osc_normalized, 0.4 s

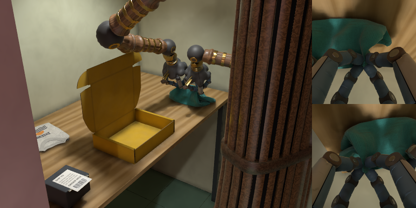R 533 -113 102, 39 -36 -85, 83 -25 49, 10, tips 0 -14 174, 14 -1 175, 0 15 175, -10 -1 172. L 637 -57 102, 27 -42 -86, 35 88 -32, 10, tips 0 15 175, 13 0 173, 1 -14 174, -12 0 173. Base. Camera -875 864 829, 80 -41 -43, -46 -89 -1

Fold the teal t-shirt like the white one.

[-0.086, 0.161, -0.103, -0.047, -0.034, -0.008, 1.00, 0.000, 0.000, 0.000, 0.000, 0.000, 0.000, 0.000, 0.000, 0.000, 0.000, 0.000, 0.000, -0.089, 0.167, -0.104, -0.038, -0.043, -0.002, 1.00, 0.000, 0.000, 0.000, 0.000, 0.000, 0.000, 0.000, 0.000, 0.000, 0.000, 0.000, 0.000, 0.000, 0.000, 0.000]
